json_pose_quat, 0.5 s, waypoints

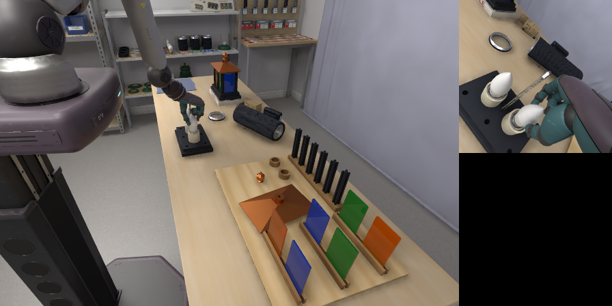R 297 409 126, 1 3 -100, 81 58 3, 16, tips 11 26 125, 18 69 125, 7 45 70, -10 42 61, -22 41 56. Base. Camera 367 -487 578, 7 82 -56, 100 -8 1
{"arm": {"position": [0.297, 0.409, 0.126], "rotation": [0.000, -0.456, -0.890, -0.016], "gripper": 0.016, "thumb": [0.011, 0.026, 0.125], "index": [0.018, 0.069, 0.125], "middle": [0.007, 0.045, 0.070], "ring": [-0.010, 0.042, 0.061], "little": [-0.022, 0.041, 0.056]}, "base": [0.000, 0.000, 0.000]}

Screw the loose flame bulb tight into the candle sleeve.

{"arm": {"gripper": 0.023, "thumb": [0.010, 0.021, 0.124], "index": [0.020, 0.073, 0.125], "middle": [0.007, 0.045, 0.069], "little": [-0.021, 0.041, 0.055]}}
